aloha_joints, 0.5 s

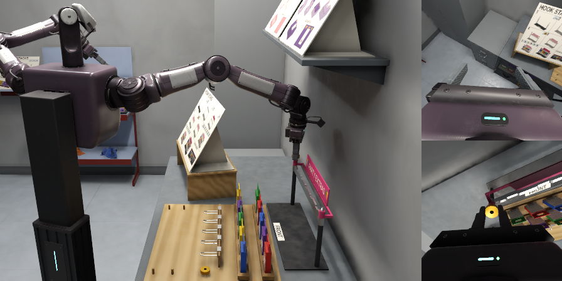R joints -59 127 -43 45 34 60 -124, 374 -760 226, 0 0 -100, -100 -2 0, 27. L joints 143 59 -122 97 -54 31 97, 587 221 510, 48 -50 -72, -72 -69 0, 110. Torso joints 851. Base. Camera -1169 -931 827, 89 30 -33, 32 -95 0
[2.503, 1.025, -2.123, 1.689, -0.934, 0.547, 1.691, 1.00, -1.023, 2.213, -0.754, 0.783, 0.592, 1.039, -2.160, 0.25, 0.851, 0.000, 0.000, 0.000]

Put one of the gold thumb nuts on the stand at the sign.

[2.503, 1.024, -2.123, 1.689, -0.934, 0.547, 1.691, 1.00, -0.903, 2.204, -0.626, 0.877, 0.133, 1.062, -1.486, 0.21, 0.851, 0.000, 0.000, 0.000]
